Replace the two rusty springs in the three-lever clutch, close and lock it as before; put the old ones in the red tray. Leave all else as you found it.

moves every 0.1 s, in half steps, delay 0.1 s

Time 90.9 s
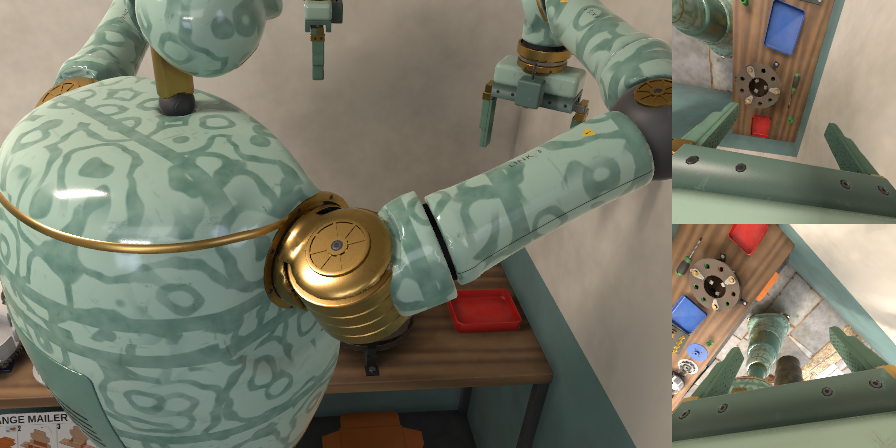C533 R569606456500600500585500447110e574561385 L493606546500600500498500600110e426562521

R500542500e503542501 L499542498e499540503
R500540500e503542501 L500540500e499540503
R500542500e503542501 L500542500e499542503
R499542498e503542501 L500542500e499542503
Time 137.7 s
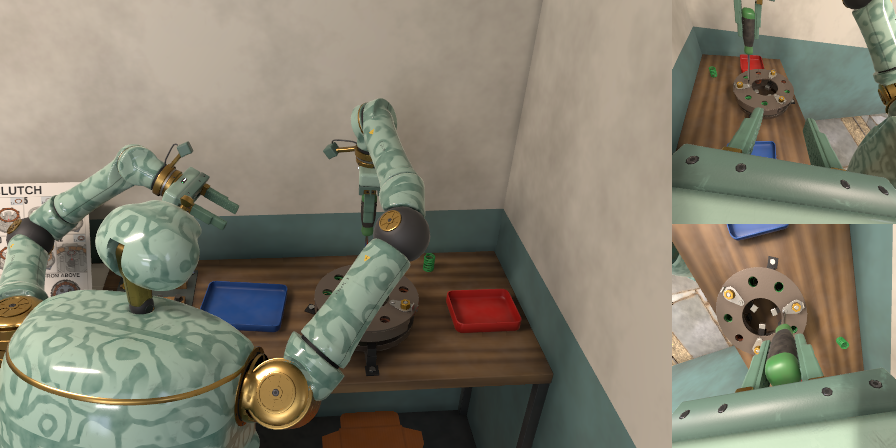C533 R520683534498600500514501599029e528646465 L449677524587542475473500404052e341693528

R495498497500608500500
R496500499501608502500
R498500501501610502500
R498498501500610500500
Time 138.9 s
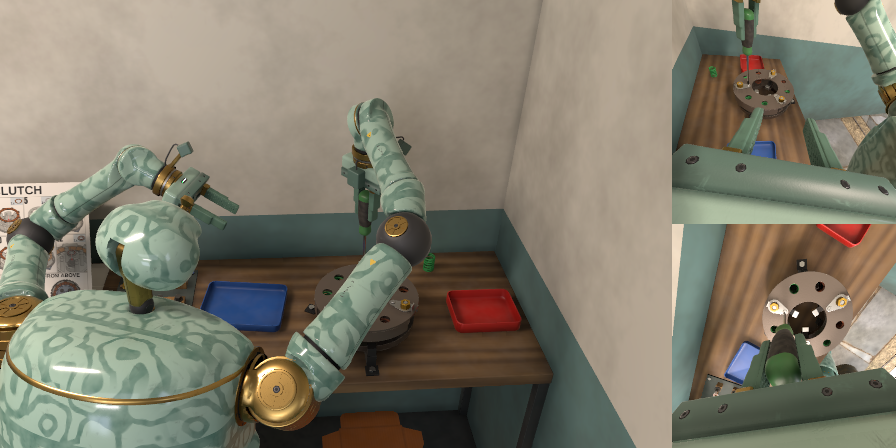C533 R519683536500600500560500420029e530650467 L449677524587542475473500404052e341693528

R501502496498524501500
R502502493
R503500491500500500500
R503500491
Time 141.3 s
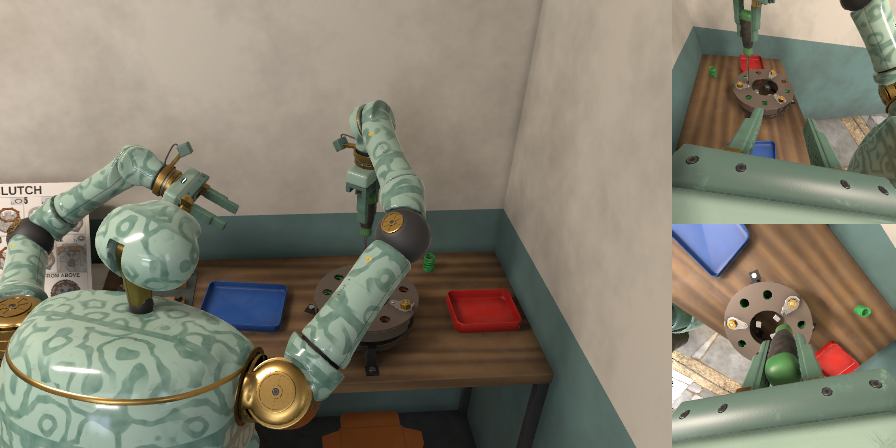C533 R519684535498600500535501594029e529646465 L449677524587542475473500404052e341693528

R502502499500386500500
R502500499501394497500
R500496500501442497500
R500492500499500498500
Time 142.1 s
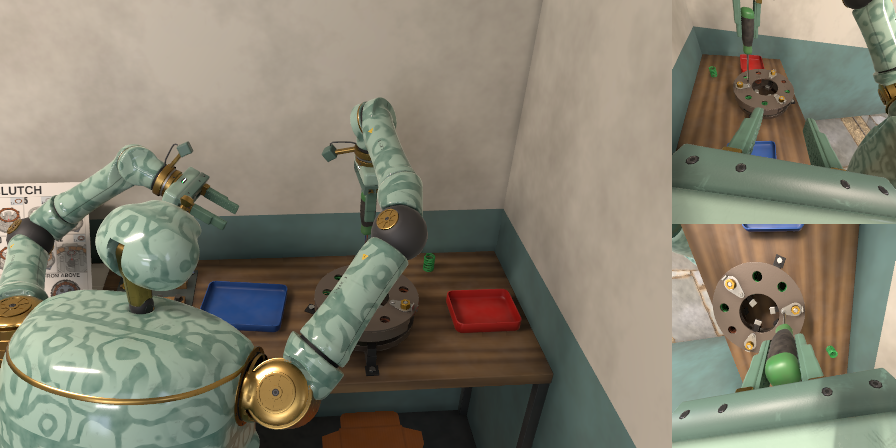C533 R520683535498600499495501600029e527645465 L449677524587542475473500404052e341693528

R499500498501608502500
R499498496501608502500
R499498496500608500500
R499498498500608500500
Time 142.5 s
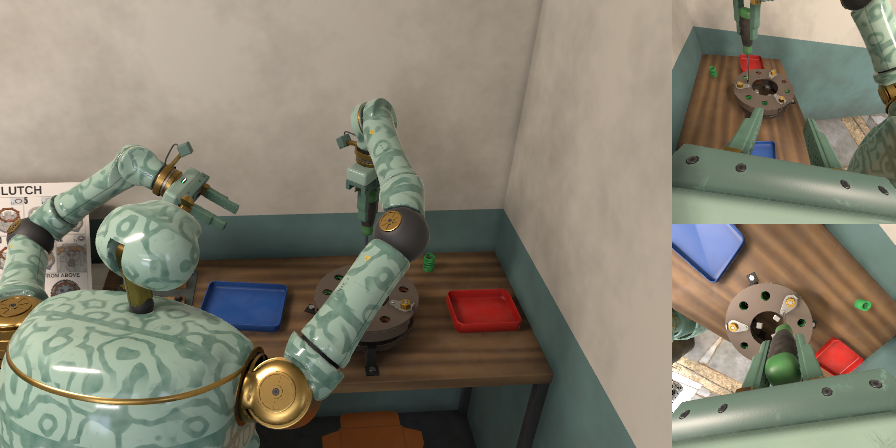C533 R520683535498600500566501575029e528646465 L449677524587542475473500404052e341693528

R499498498500608500500
R499498498500610500500
R499498498500610500500e506512504
R499500498501608502500
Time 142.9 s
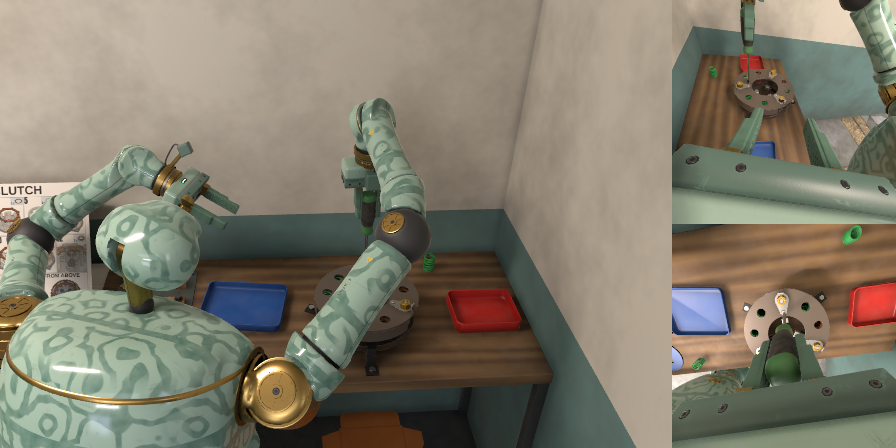C533 R520683535499600500600501496029e529648466 L449677524587542475473500404052e341694528

R499500498501608502500
R499498496498608501500
R497498497498608501500
R497500499500602500500
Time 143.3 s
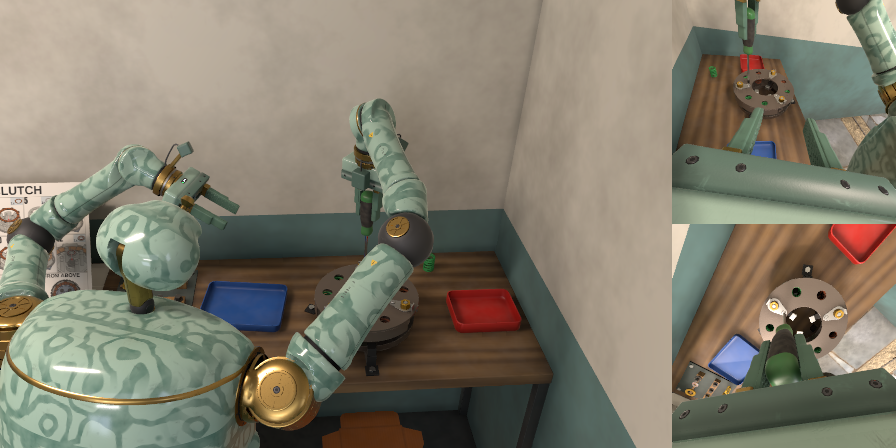C533 R520683535499600500575501433029e530649466 L449677524587542475473500404052e341694528

R500502500500564500500
R498502501500524500500
R497500503500504500500
R494500506
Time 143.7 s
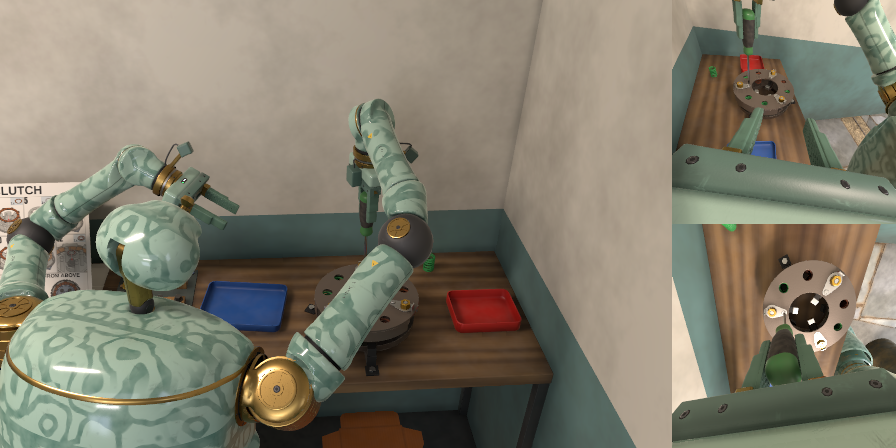C533 R520683535500600500535500406029e530650467 L449677524587542475473500404052e341693528

R494500508
R496500506
R499502498
R502504493
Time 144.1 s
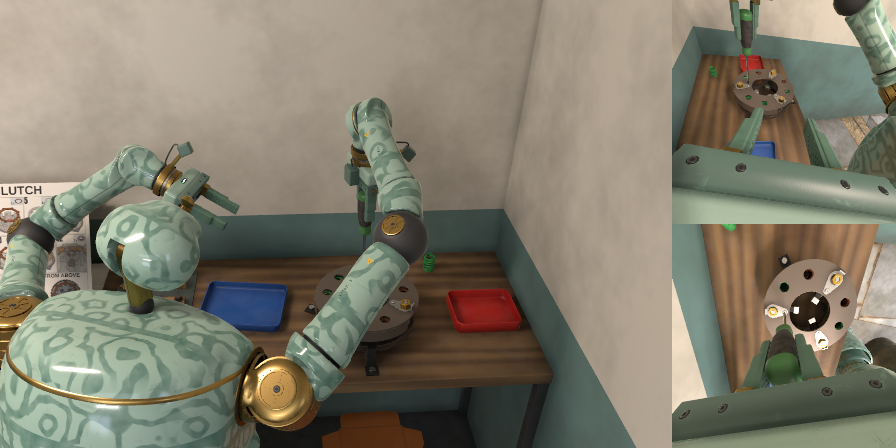C533 R519683536501600498535498406029e528650469 L449677524587542475473500404052e341694528

hold
R501502497
hold
hold
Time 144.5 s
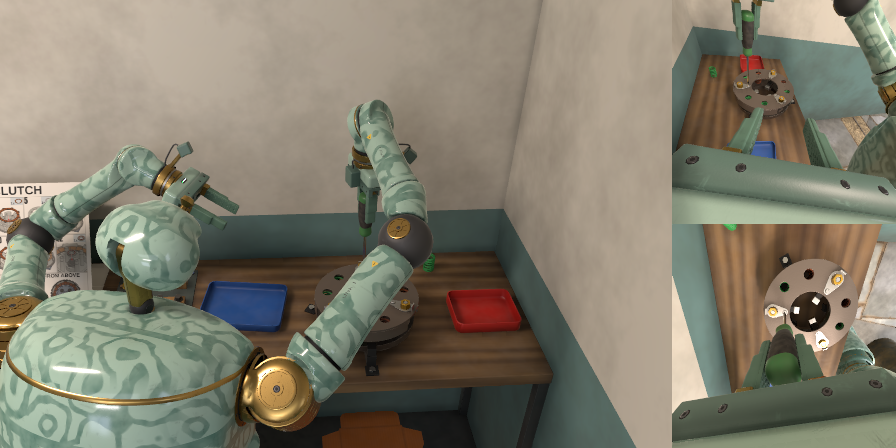C533 R519684535500600500535500406029e530651467 L449677524587542475473500404052e341694528

R501502497500456500500
R499502498500410500500
R499502498500388500500
R499502498499386498500
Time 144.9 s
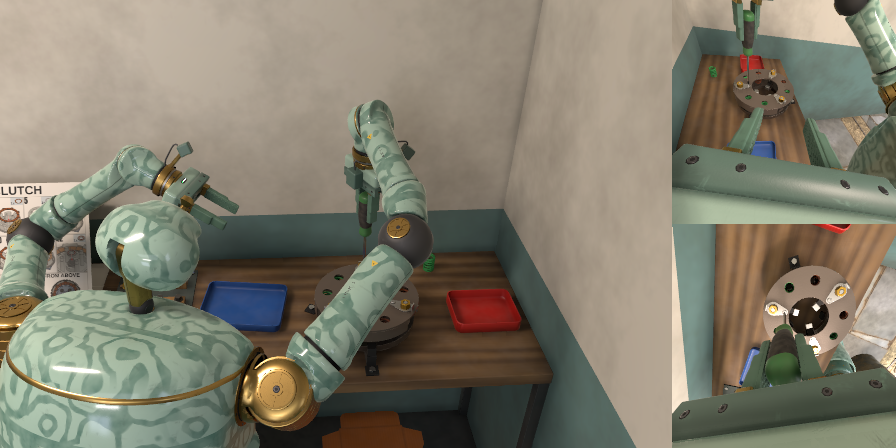C533 R519684535499600500569501427029e530650467 L449677524587542475473500404052e341694528

R499502498499386498500
R501502497500386500500
R501502497500386500500
R501502497500386500500
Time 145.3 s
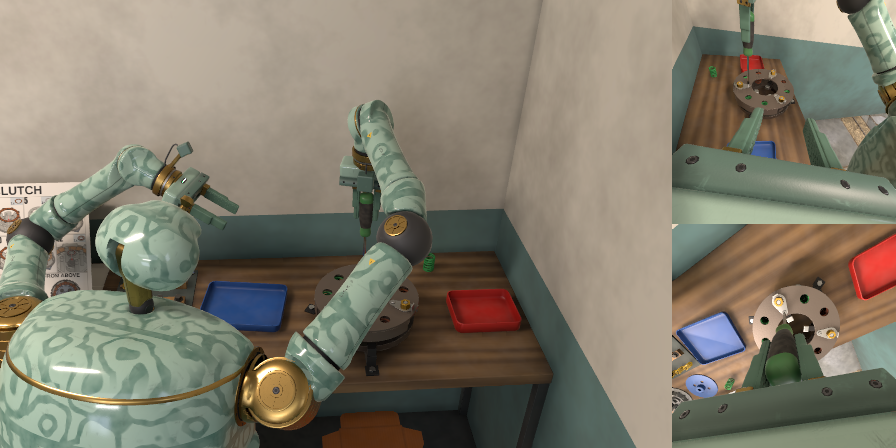C533 R519684535499600500600501500029e530648466 L449677524587542475473500404052e341694528

R501502497499386498500
R501502497499386498500
R501502497499386498500
R504502499499384498500
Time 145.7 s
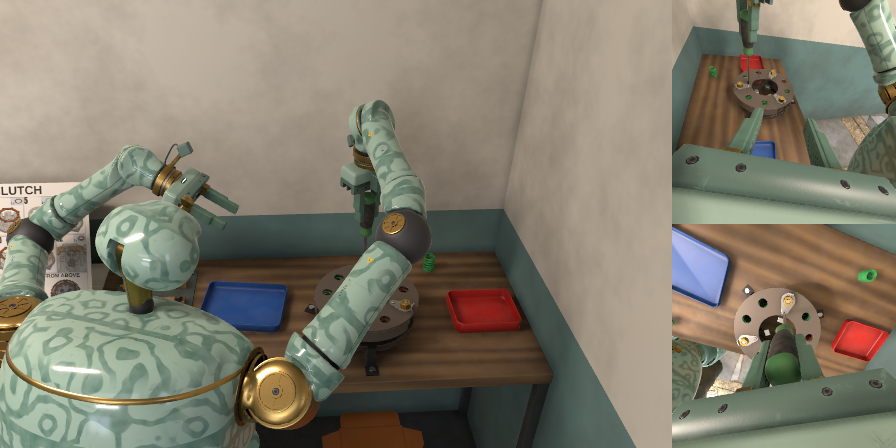C533 R519684535498600500569501572029e529647465 L449677524587542475473500404052e341694528

R504502499499384498500
R504502499499386498500
R502502499499386498500
R502502499499394498500
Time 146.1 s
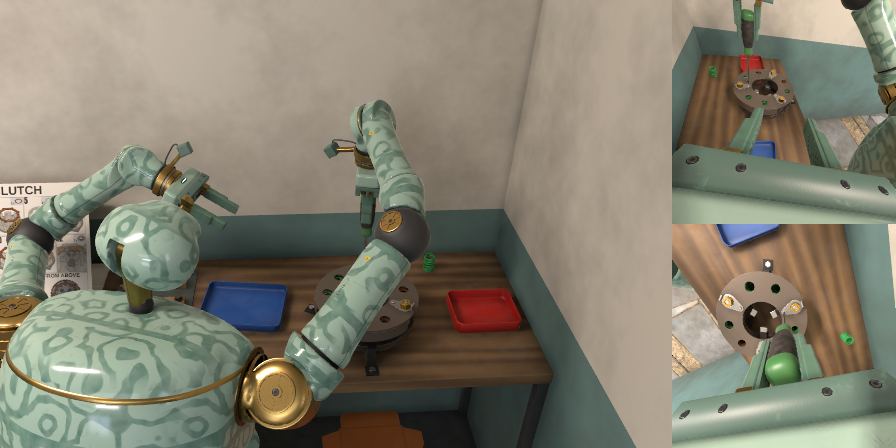C533 R520684535498600500504500600029e528646465 L449677524587542475473500404052e341694528

R502502499500432500500
R502502499500472500500
hold
hold
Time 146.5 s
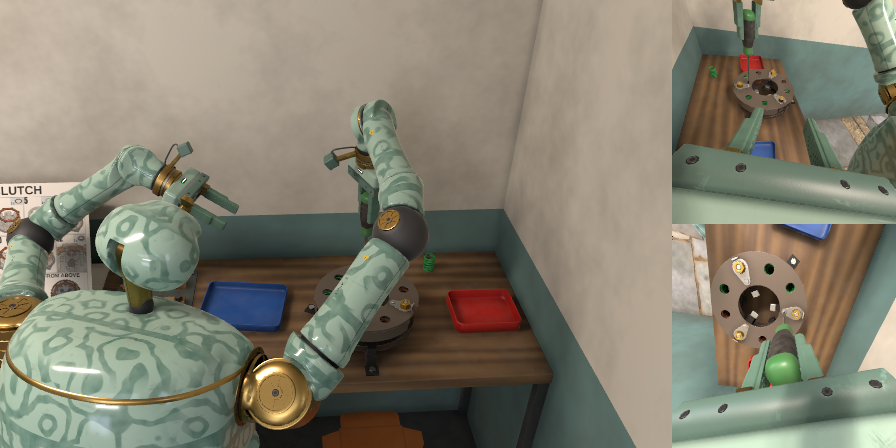C533 R520684535498600499456500590029e528645465 L449677524587542475473500404052e341694528

R500500500499508498500
R500496500500516500500
R501486496500522500500
R497474490500532500500
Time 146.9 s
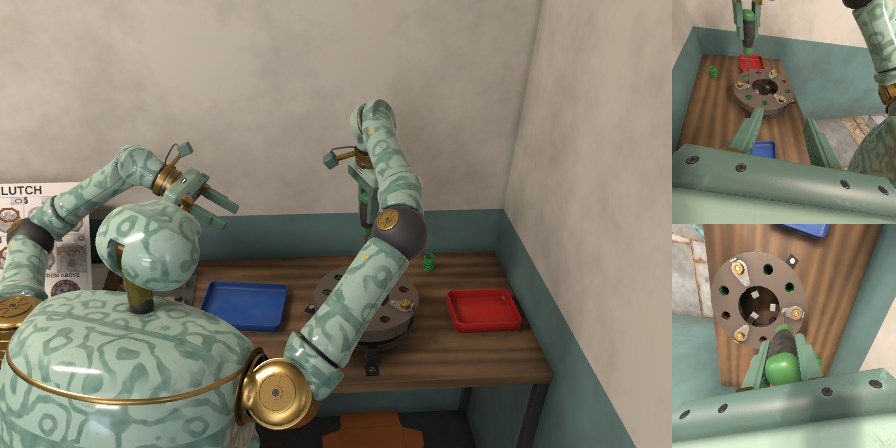C533 R520684535498600499460500592029e528645465 L449677524587542475473500404052e341694528

R491474484499564498500
R487482479500596500500
R488490475500610500500
R487490473500614500500
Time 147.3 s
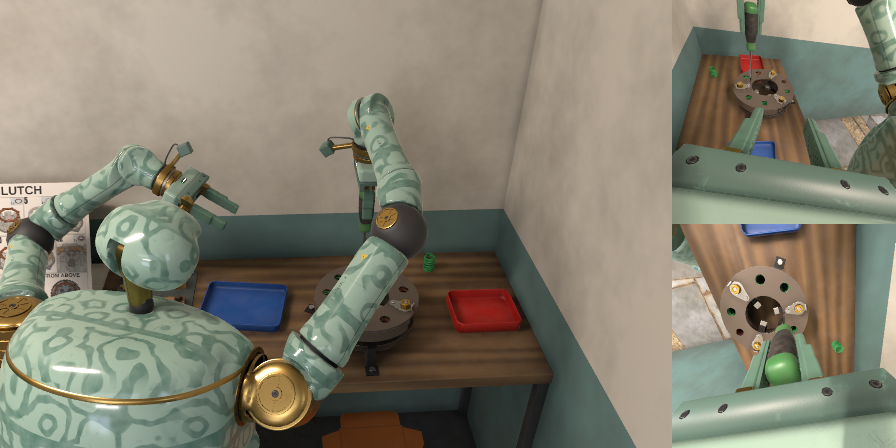C533 R518679532499600499503501600029e528643463 L449677524587542475473500404052e341693528

R487488473500616500500
R485490473500616500500
R485492473499616503500
R485492473499616503500e517510488
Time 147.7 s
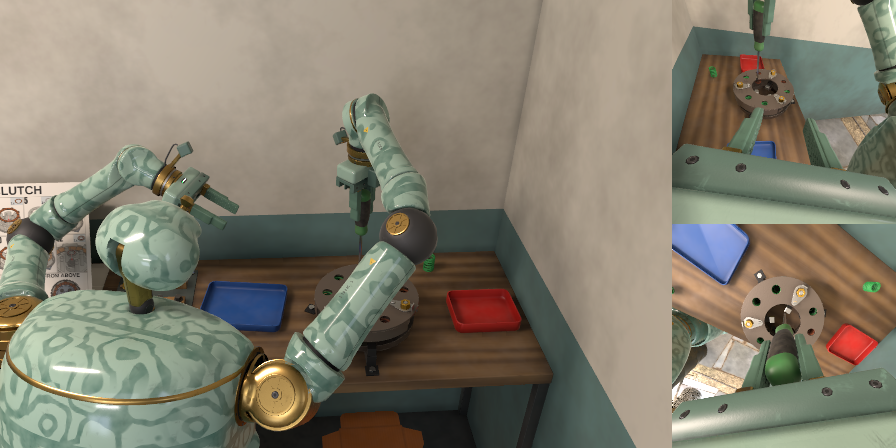C533 R516678527499600500576501565029e531643459 L449677524587542475473500404052e341694528

R485494473500616500500
R485498473500616500500
R485500473498616501500
R487500473498616501500
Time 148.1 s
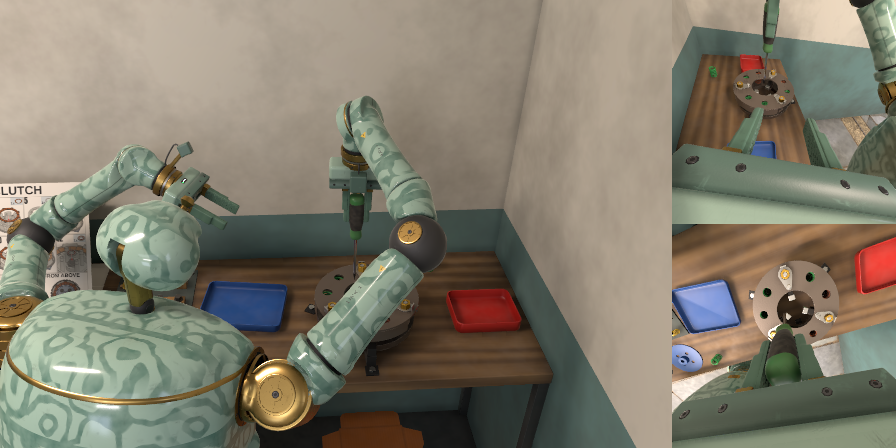C533 R513677522499600500599501487029e534645457 L449677524587542475473500404052e341694528

R488502475500616500500
R485502473501616502500
R485502473499616503500
R486504475498612501500
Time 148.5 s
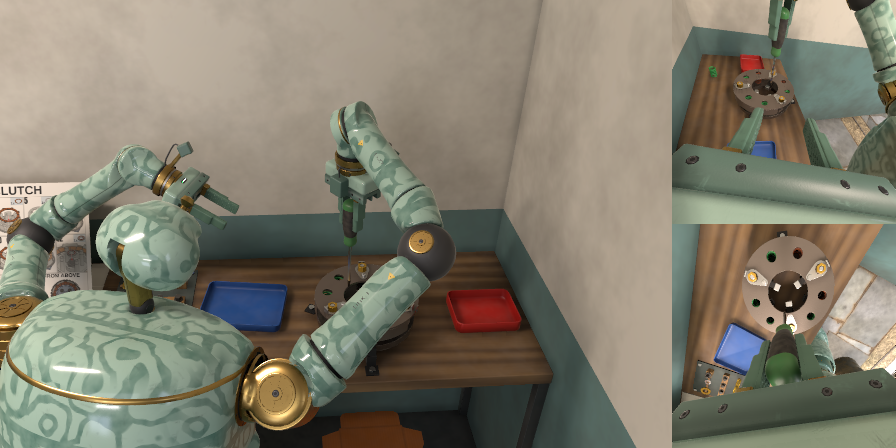C533 R510677516499600500557501418029e538648455 L449677524587542475473500404052e341694528

R489512480500590500500
R493520485500562500500
R497516490498532501500
hold
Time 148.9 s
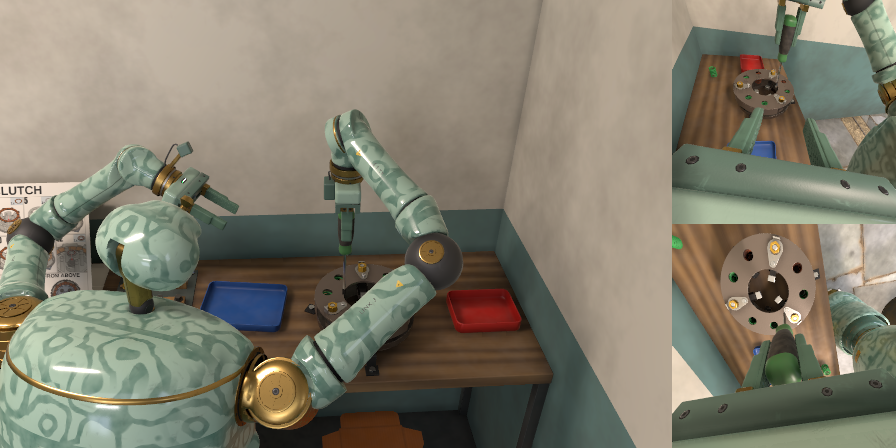C533 R508680512500600500495500400029e541652454 L449677524587542475473500404052e341694528

hold
hold
R497508499
R496516499501500497500
